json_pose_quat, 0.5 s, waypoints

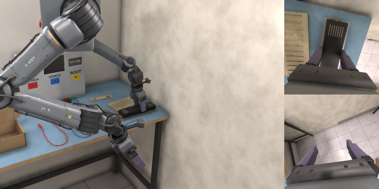R 218 -316 203, 53 11 -84, 16 -99 -3, 94. L 401 342 32, 20 7 -98, 35 -94 0, 58. Base. Camera -37 -1276 969, 24 86 -45, 97 -24 6
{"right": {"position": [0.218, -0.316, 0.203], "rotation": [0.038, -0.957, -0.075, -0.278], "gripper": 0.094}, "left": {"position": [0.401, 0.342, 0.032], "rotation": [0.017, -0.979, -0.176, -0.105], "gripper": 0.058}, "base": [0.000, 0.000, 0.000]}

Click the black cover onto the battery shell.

{"left": {"position": [0.400, 0.342, 0.022], "rotation": [0.014, -0.979, -0.177, -0.105], "gripper": 0.048}}
